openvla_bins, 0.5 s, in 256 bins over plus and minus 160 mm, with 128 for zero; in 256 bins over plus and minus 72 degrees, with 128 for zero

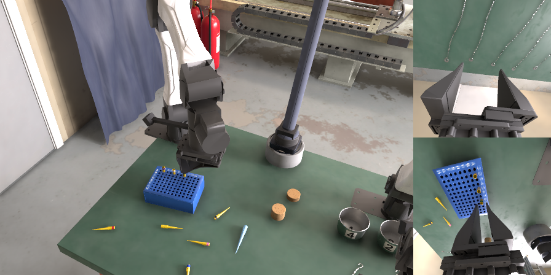R -53 71 915, 0 75 67, 29 -64 71, 17. L 288 282 602, 3 74 67, 86 31 -39, 75. Camera 730, 0 -75 -66

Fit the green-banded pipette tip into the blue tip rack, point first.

129 135 135 127 128 127 59 128 128 128 128 128 128 255
